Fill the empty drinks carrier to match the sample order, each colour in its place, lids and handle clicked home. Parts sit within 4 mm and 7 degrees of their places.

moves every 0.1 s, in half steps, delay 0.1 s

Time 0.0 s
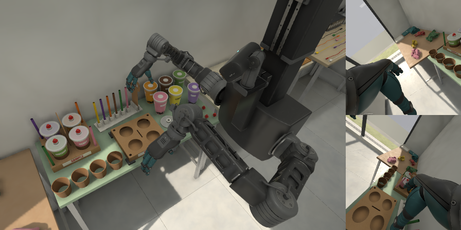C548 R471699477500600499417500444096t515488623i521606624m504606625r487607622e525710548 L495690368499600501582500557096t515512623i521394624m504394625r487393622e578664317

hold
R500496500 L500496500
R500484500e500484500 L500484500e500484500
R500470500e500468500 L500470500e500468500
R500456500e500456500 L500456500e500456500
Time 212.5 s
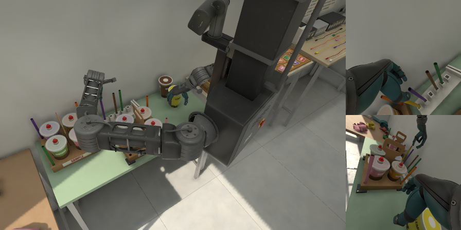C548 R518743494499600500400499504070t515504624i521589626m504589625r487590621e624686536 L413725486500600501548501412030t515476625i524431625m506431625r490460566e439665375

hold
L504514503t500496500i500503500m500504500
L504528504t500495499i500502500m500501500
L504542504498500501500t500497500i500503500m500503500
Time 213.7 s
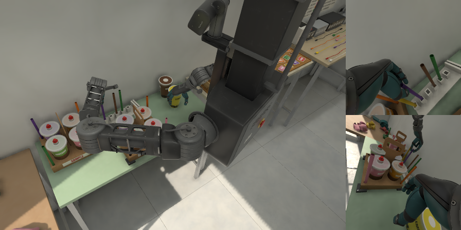C548 R518743494499600500400499504070t515504624i521589626m504589625r487590621e625686536 L413736487500600501548501412011t515467624i524442626m506440625r490460566e440670377

Lt499497500i500506500m500504500
Lt499496500m500505500
L500496500t500498499i499502499m500501499
L500478500t501494497i499502498m500502498r500500499
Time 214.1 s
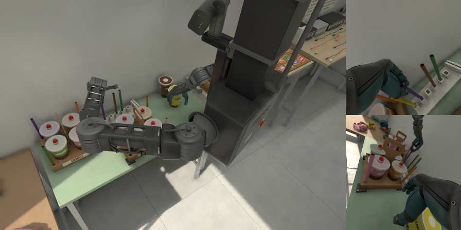C548 R518743494499600500400499504070t515504624i521589626m504589625r487590621e625686536 L413736487500600501548501412004t515465625i524447626m506444626r490460566e440670377

L500458500t501489496i499504498m500504497r500500497
L501440497496500497500t501489497i499504498
L504438491491500491500r500500497e498468501
L511462486483500484500t501491497r500500497e499472516
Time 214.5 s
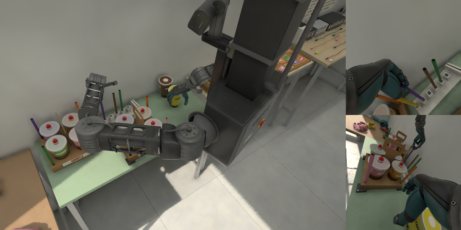C548 R518743494499600500400499504070t515504624i521589626m504589625r487590621e625686536 L414729487500600500548500412003t515463623i524448625m506444625r490460563e439667376

L512498480476500479500
L515520477471498474500i498505498r500500497
L513520478472498476500
L511516481477500480500r500499497
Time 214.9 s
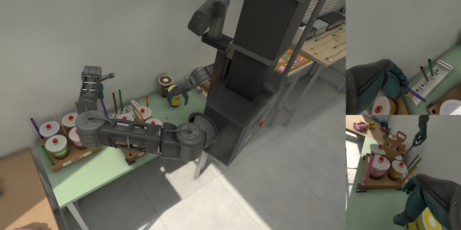C548 R518743494499600500400499504070t515504624i521589626m504589625r487590621e625686536 L417726481517597483547477415003t516463623i524447625m506444625r490460560e440664381

L509512487484500486500
L504506491492500493500
L501502497496500497500r500499499
hold
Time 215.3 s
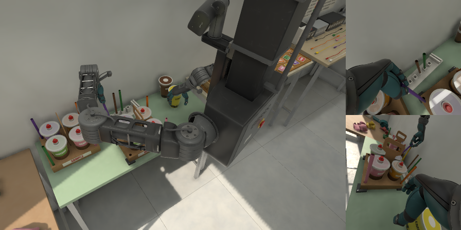C548 R518743494499600500400499504070t515504624i521589626m504589625r487590621e625686536 L419728479525593474544465417003t516463623i523447625m506444625r490459557e440665384

hold
L499512507497500499500r500499499
L500520513496502500500
L499520516496502500500
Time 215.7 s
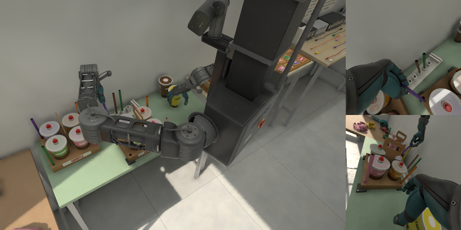C548 R518743494499600500400499504070t515504624i521589626m504589625r487590621e625686536 L419729479525593473544464418003t516463623i523447625m506444625r490458556e441665385

L496512513
L494510510498500501500
L493508508
L495508507
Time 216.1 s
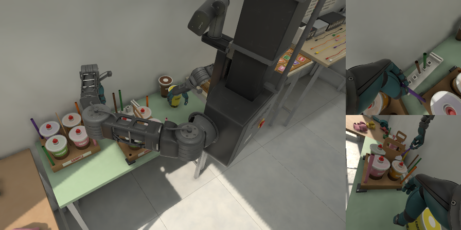C548 R518743494499600500400499504070t515504624i521589626m504589625r487590621e625686536 L418732482525592470543462418003t516463623i523447625m506444625r490457556e442667390

L498508505
L504506496504500504500
L512502483511500508500
L520498470517500512500e482486429
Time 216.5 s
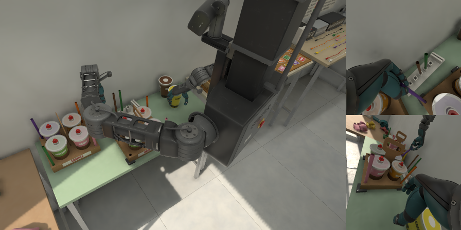C548 R518743494499600500400499504070t515504624i521589626m504589625r487590621e625686536 L418734483524593471543463418003t516463623i523447625m506444625r490457556e442668390

L528494461521500514500
L532494457522500518500t500492498i499504499m500505498
L536498455522498518500
L534498456522498518500
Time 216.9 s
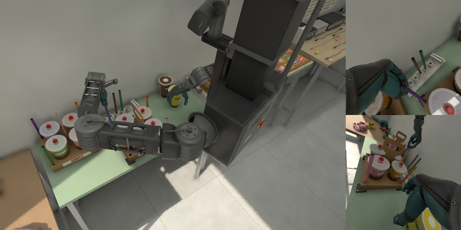C548 R518743494499600500400499504070t515504624i521589626m504589625r487590621e625686536 L422732476514598484547479414003t516463623i523447625m506444625r490457556e439665374

L531498460522500516500
L526496467518500513500
L520496477513500509500
L510496488509500504500
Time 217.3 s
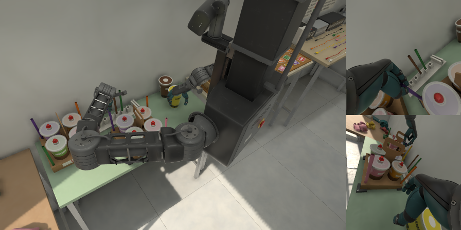C548 R518743494499600500400499504070t515504624i521589626m504589625r487590621e625686536 L428732468502600499549498413003t516463624i523447626m507444625r490457556e440666358

hold
hold
hold
L500518500
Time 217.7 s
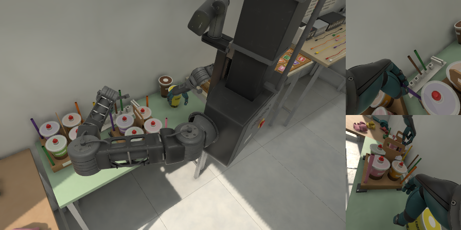C548 R518743494499600500400499504070t515504624i521589626m504589625r487590621e625686536 L429732467500600503549503413003t516463624i523447626m507444625r490457556e440666354

L502534499
L502538499
L500528500t499494498i500503499m499504498
L500518500t500498499i500501499m500501499e499498507
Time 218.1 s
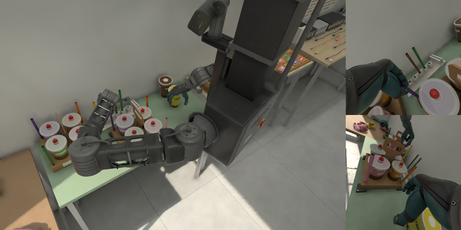C548 R518743494499600500400499504070t515504624i521589626m504589625r487590621e625686536 L430737467500600503549502413003t516463624i523447626m507444625r490457556e440668355

Lt500501500i500499500m500499500e499494503
Lt500503500i500496500m501497500
Lt500505500i500495500m500495500
Lt500509500i500488500m500491500r500502504
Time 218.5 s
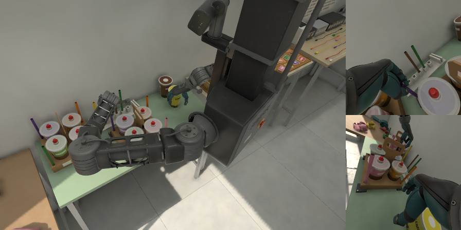C548 R518743494499600500400499504070t515504624i521589626m504589625r487590621e625686536 L430739467500600503549502413006t515465624i524445625m506442625r490457556e440668356

Lt500506500i500490500m500493500r500503506
Li500494500r500502506
L500496500r500500506
L498480501
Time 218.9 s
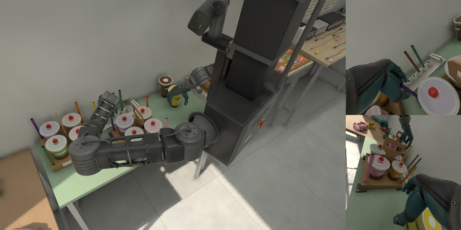C548 R518743494499600500400499504070t515504624i521589626m504589625r487590621e625686536 L430739467500600503549502413023t515472624i524434625m507434625r490460561e440668356

L499460503t500503501i500497500m500497501r500500503
L500436509500502500500
L505424522500506500500i500497500
L510446555498512501500t500501500
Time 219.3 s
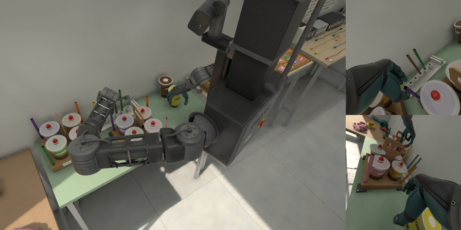C548 R518743494499600500400499504070t515504624i521589626m504589625r487590621e625686536 L430729468500600503548502412029t515475625i524432625m507431626r490460566e440664356

L513480588498518501500
L517500605498520501500e497496600
L517504605500520500500e504498606
L516502604500520500500
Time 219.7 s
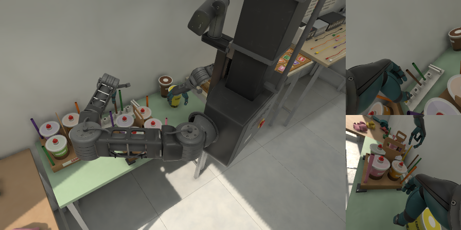C548 R518743494499600500400499504070t515504624i521589626m504589625r487590621e625686536 L432725483500600501538501408030t515476625i524431625m507431626r490460566e439664369

L516504597500520500500
L515502578500516500500
L508502552500510500500
L504502525
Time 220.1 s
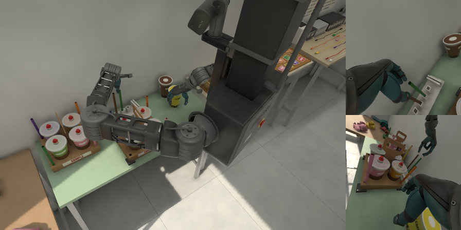C548 R518743494499600500400499504070t515504624i521589626m504589625r487590621e625686536 L435725503500600501525501403030t515476625i524431625m507431626r490460566e441665388

hold
L500500500501500502500
hold
L500502500t500497500i500504500m500503500
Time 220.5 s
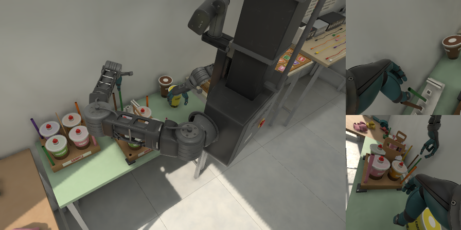C548 R518743494499600500400499504070t515504624i521589626m504589625r487590621e625686536 L436726506500600501524501403030t515476625i524431625m507431626r490460566e442666392

L500512500t500495499i500502500m500503499
L503526501502500499500t500497500i500503500m500503500
L503538501t500496499m500502499
L503544501t500497500i500504500m500504500
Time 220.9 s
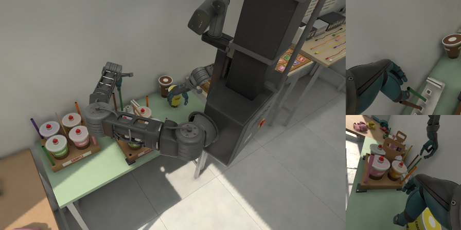C548 R518743494499600500400499504070t515504624i521589626m504589625r487590621e625686536 L436728506500600501524501403023t515472624i524433625m507434625r490460566e442667392

L501536502t500497500i500505500m500505500e503510505
L500526500t500498500i500505500
L500512500t500497500i500505500m500505500
L500506500t499497500i500505500m500505500
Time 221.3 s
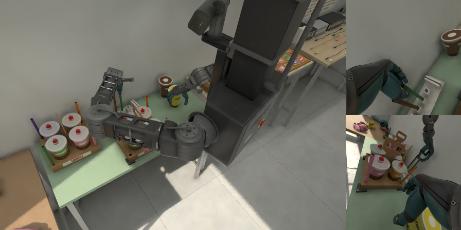C548 R518743494499600500400499504070t515504624i521589626m504589625r487590621e625686536 L436735506500600502523502403015t516469624i524439625m507439625r490460566e443670393

Lt499497500i500505500m500505500
Lt500497500i500505500m500505500
Lt500496500i500506500m500505500
Lt501500500m500501500
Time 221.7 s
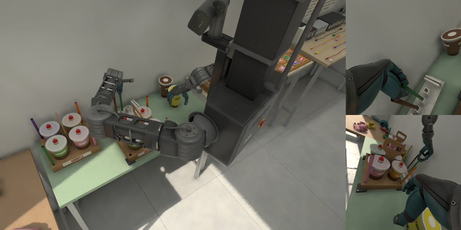C548 R518743494499600500400499504070t515504624i521589626m504589625r487590621e625686536 L436736506500600502523502403006t515466624i524444626m507444625r490460566e443670393

Lt501495499i499502499m499502499
L500498500t501490497i498502498m499503498r500500497
L500480500t501491497
L500454500t501491497i499505498m500504498r500500497
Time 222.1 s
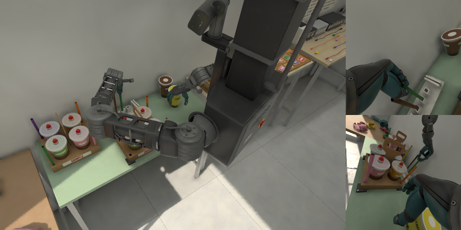C548 R518743494499600500400499504070t515504624i521589626m504589625r487590621e625686536 L436736506500600502524501403004t515465624i524446626m506446625r490460565e443670393

L499422498t500492498i499506498r500500497
L499402494e493452486
L495394478r500500497
L493400459499502498500
